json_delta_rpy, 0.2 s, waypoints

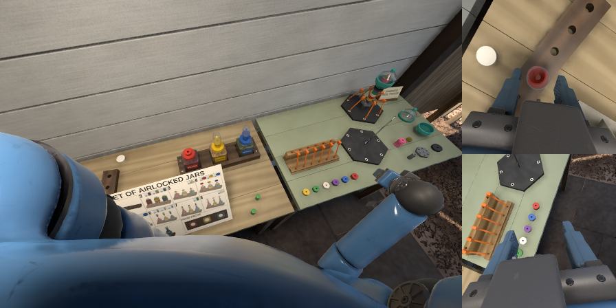R 446 -428 317, 58 -34 -74, -52 -86 -1, 68. L 147 617 116, 26 34 -90, 80 -61 0, 50. Base. Camera 95 16 887, 49 12 -86, 24 -97 0

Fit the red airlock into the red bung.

{"right": {"position": {"x": 0.0, "y": -0.2, "z": -0.1}, "grip": 0.73}, "left": {"position": {"x": -0.1, "y": 0.1, "z": -19.2}, "rotation": {"roll": 0.1, "pitch": 0.0, "yaw": 0.0}}, "base": {"forward": 0.1, "left": -0.1, "turn_left": 0.0}}
